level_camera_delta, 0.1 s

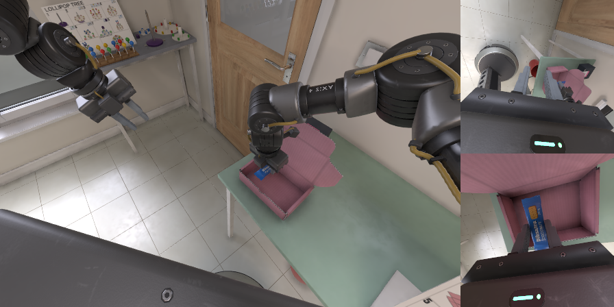R 129 557 367, 19 97 15, 66 -1 -75, 31. L -241 365 383, 32 93 18, 77 -36 53, 30. Base. Camera 1534, 0 80 60, 100 0 0

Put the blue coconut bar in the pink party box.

R485550526501500500495 L501500500 B500500500
